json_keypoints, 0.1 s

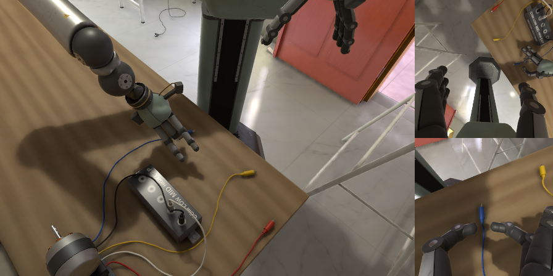R 374 -203 37, -9 57 -82, 95 29 10, 21, tips 0 -20 129, 23 102 129, 0 19 131, -23 103 129. L 409 43 346, 0 0 -100, 0 -100 0, 126, tips 0 76 145, 23 -74 147, 0 -74 147, -23 -74 147. Base. Camera 878 -200 634, -61 10 -78, 7 100 7
{"right": {"points": [384.7, -270.4, 135.5, 354.7, -208.6, 35.0, 394.0, -196.6, 39.1], "thumb": [0.0, -20.3, 129.5], "index": [23.0, 102.4, 129.4], "middle": [0.0, 18.7, 130.8], "ring": [-23.0, 102.7, 129.1]}, "left": {"points": [408.9, 42.4, 466.0, 408.7, -30.5, 345.8, 408.6, 115.6, 346.1], "thumb": [0.0, 75.7, 144.9], "index": [23.0, -74.0, 146.6], "middle": [0.0, -74.0, 146.6], "ring": [-23.0, -74.0, 146.6]}, "base": [0.0, 0.0, 0.000]}

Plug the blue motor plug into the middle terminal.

{"right": {"points": [381.1, -258.8, 119.6, 351.2, -196.5, 19.3, 390.6, -185.0, 23.2], "thumb": [0.0, -20.2, 129.5], "index": [23.0, 102.8, 129.2], "middle": [0.0, 18.6, 130.9], "ring": [-23.0, 102.8, 129.3]}, "left": {"points": [409.3, 42.6, 465.9, 408.9, -30.3, 345.8, 408.8, 115.8, 345.9]}, "base": [0.2, 0.0, 0.001]}
